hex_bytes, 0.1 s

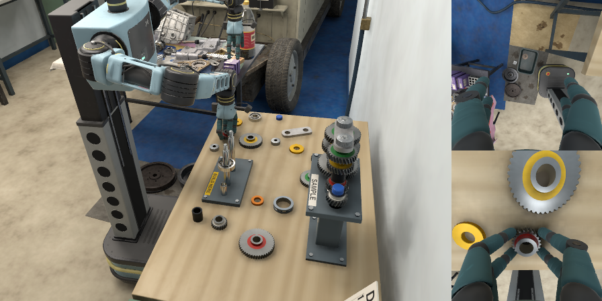R -30 813 1193, 0 100 0, -24 0 -97, 32, tips 19 -24 131, 19 25 131, -19 25 131, -19 -25 131. L 13 664 1608, 0 100 0, -19 0 -98, 112, tips 19 66 131, 19 -66 131, -19 -66 131, -19 66 131. Base. Camera 828, -3 60 80, 100 5 0

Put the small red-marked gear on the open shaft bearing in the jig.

800800800800800800C978008148008007EE8008007EE800800818800800800800800800800000800800800800800800800800800800800800800800800
